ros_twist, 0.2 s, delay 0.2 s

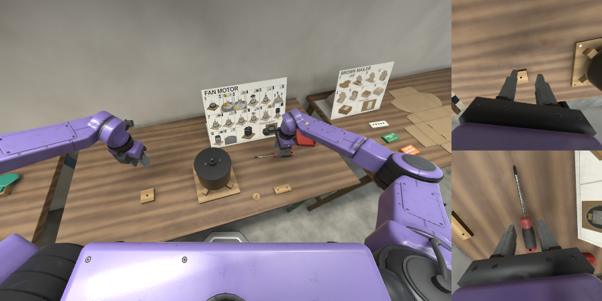R 545 -259 59, -1 0 -100, 100 9 -1, 46. L 411 332 172, 0 0 -100, -11 -99 0, 38. Base. Head 0 57. Camera 120 0 719, 54 0 -84, 0 -100 0

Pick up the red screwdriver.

right_twist: {linear: {x: -0.002, y: 0.000, z: -0.023}, angular: {x: 0.00, y: 0.00, z: 0.00}}
right_gripper: {position: 0.046}
left_twist: {linear: {x: 0.000, y: 0.000, z: 0.000}, angular: {x: 0.00, y: 0.00, z: 0.00}}
left_gripper: {position: 0.038}
cmd_vel: {linear: {x: 0.000, y: 0.000}, angular: {z: 0.00}}
head: {pan: 0.00, tilt: 0.00}
